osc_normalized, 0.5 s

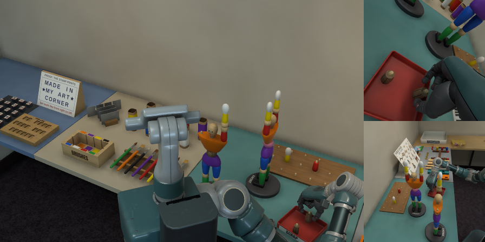R 170 -537 44, 1 1 -100, 93 38 2, 20, tips 15 22 124, 15 72 126, 7 43 74, -10 41 66, -21 39 59. Base. Camera -730 219 1187, 78 -26 -57, -32 -95 -1

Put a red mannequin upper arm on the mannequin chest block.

[0.226, -0.185, 0.248, 0.003, 0.006, -0.115, 0.57, 0.000, 0.000, 0.000, 0.000, 0.000, 0.000, 0.000, 0.000, 0.000, 0.000, 0.000, 0.000, 0.000, 0.000, 0.000, 0.000, 0.000, 0.000]
